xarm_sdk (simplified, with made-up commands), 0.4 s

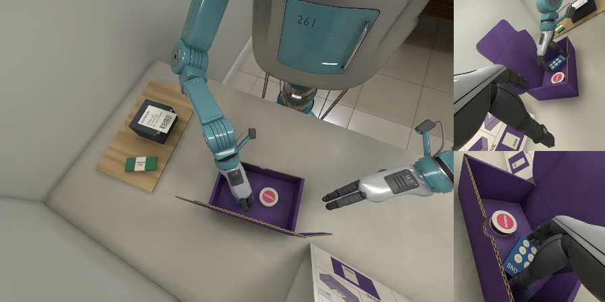R 538 -80 30, 1 1 -100, 79 61 2, 80, tips 14 -4 125, 21 95 127, 4 87 126. L 483 168 155, 11 -14 -98, -60 78 -18, 96, tips 15 12 123, 21 -106 124, 4 -106 126. Base. Camera 641 -24 657, -31 -22 -93, -35 93 -10
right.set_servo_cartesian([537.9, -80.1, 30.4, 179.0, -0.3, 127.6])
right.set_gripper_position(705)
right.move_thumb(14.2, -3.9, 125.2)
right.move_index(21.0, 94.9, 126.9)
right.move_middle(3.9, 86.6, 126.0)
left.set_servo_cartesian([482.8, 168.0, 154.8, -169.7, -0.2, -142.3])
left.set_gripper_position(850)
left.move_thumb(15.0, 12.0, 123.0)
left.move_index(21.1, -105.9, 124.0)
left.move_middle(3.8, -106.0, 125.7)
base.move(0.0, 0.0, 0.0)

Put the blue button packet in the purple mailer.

right.set_servo_cartesian([536.7, -79.9, 20.3, 179.0, -0.2, 127.6])
right.set_gripper_position(572)
right.move_thumb(13.8, 2.8, 126.4)
right.move_middle(4.2, 79.1, 125.2)
left.set_servo_cartesian([482.8, 168.1, 154.7, -169.7, -0.2, -142.3])
left.move_thumb(15.1, 11.9, 123.0)
left.move_index(21.2, -105.9, 124.0)
left.move_middle(3.7, -106.3, 125.6)
